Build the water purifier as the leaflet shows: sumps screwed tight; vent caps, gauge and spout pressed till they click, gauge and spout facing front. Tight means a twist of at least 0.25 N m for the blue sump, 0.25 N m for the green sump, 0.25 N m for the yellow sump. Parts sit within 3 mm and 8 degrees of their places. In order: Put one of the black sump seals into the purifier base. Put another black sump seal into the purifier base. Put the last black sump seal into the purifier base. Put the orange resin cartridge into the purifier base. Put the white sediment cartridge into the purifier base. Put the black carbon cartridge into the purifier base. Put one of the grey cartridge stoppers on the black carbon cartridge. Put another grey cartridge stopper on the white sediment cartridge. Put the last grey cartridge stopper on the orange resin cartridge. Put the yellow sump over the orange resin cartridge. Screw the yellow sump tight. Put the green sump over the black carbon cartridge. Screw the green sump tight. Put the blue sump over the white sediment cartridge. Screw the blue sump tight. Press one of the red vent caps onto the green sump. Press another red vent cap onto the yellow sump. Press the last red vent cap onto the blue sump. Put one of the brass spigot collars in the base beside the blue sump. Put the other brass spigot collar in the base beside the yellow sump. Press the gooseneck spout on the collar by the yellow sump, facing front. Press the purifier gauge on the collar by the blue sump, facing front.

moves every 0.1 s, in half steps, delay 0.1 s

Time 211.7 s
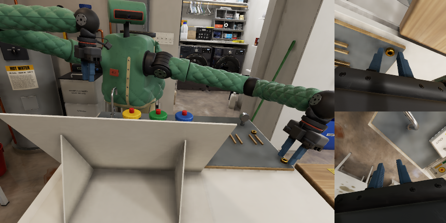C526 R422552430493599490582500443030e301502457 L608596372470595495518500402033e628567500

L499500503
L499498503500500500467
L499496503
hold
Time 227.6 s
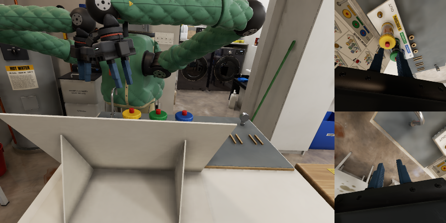C526 R421552430493599490582500443030e302501457 L471539386524597491564491576031e575484439

R593498504 L597478543511536500500e583552551
R569498503 L597492543512538502500e584568549
R542498502 L597498543512540502500e580560559
R520496502 L597500543511542500500e577558567
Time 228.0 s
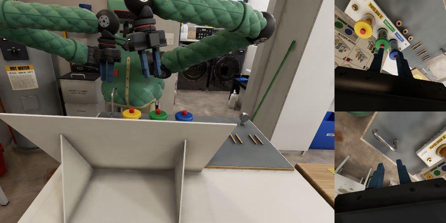C526 R443552430493599490582500443030e322497446 L496534395519598493585487551031e599496457

R506496504 L597500543509544501500
L600502544510546502500
L601502544510546502500
L582502534509538501500
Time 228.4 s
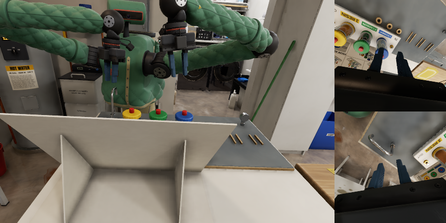C526 R445552430493599490582500443030e323497446 L515535404515599493596487523031e612510469

L551500522506524499500
L525498513504512498500
L515498511502510499500
L517498510503510501500
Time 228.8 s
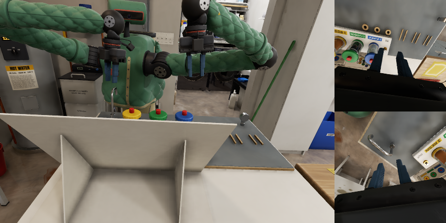C526 R445552430493599490582500443030e323497446 L528536409513599495599487502031e619523476

L523496512503508501500
L523496512500508500500
L520498511500510500500e508514514
L518498512502510499500e508504518
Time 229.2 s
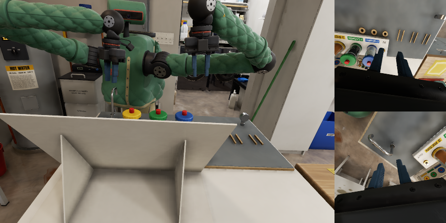C526 R445552430493599490582500443030e323497446 L533536410512599495599488495031e621529479

L518496512502508499500e509502520
L515496511502508499500e508502518
L515496509501508502500e504502515
L515498509501506502500e507506517
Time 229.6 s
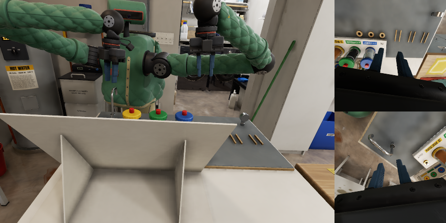C526 R445552430493599490582500443030e323497446 L537536412511599496599488488031e623530484

L515498509500506500500e504500515
L515498511502506499500e504498515
L515496511502508499500e505498517
L515496509500508500500e506498519
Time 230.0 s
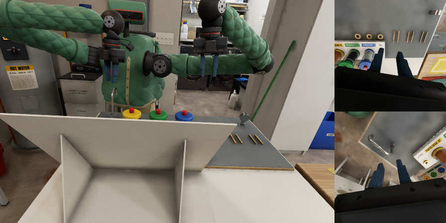C526 R445552430493599490582500443030e323497446 L541536414510599496598489483031e625531488

L513498510500506500500e505500517
L513496510500506500500e505498517
L515498511503508501500e506500519
L515496511502506499500e503492518
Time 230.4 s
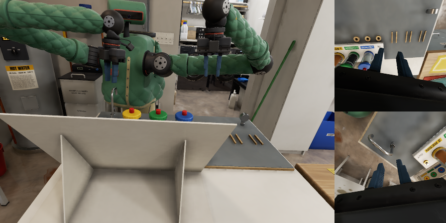C526 R445552430493599490582500443030e323497446 L544536415510599496597489477031e626532492

L515498511500506500500e506494524
L517498510500508500500
L526498515503512501500
L537498519503516501500
